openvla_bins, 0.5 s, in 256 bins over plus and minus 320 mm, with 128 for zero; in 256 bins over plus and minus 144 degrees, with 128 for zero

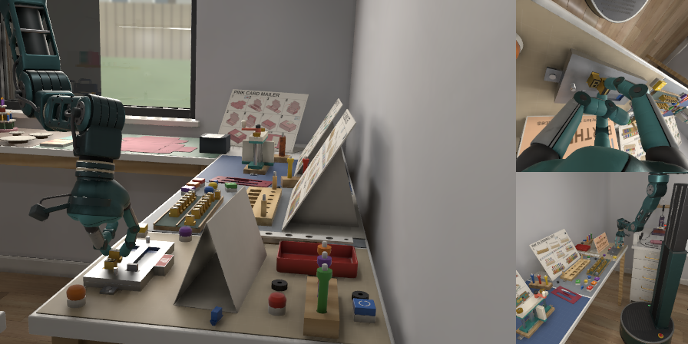R -259 140 896, 2 81 58, 13 -58 80, 25, tips 0 30 107, 12 7 154, -17 10 156. Base. Camera 372, 4 -98 -20

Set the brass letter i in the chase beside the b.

127 129 128 127 136 127 19 128 128 128 128 128 128 128 128 128 128 128 128
